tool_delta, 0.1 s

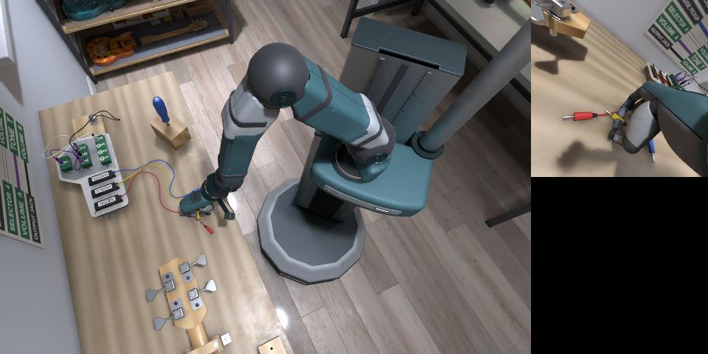R -180 915 296, 0 100 -5, -99 0 -10, 0, tips 17 35 106, 19 55 108, 6 45 63. Base. Camera 1712, 3 90 43, 100 -3 0

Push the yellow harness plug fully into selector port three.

R501500501499510515499t501507497i502493496m500500500 B500500500
